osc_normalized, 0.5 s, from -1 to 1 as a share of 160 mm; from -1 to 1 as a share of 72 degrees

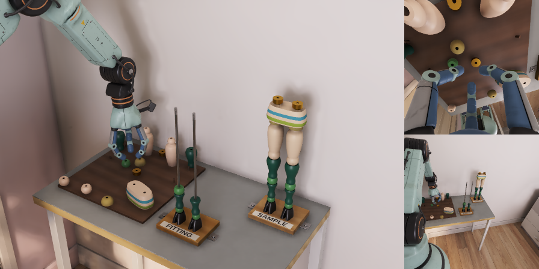R 534 -43 818, -1 -10 -99, -65 -75 9, 34, tips 0 -25 146, 21 12 146, -21 12 146. Camera -302 -1070 1620, 65 58 -50, 66 -75 -1

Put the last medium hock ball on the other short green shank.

[0.067, 0.228, -0.173, 0.071, -0.007, -0.119, 0.52, 0.000, 0.000, 0.000, 0.000, 0.000, 0.000, 0.000, 0.000, 0.000]
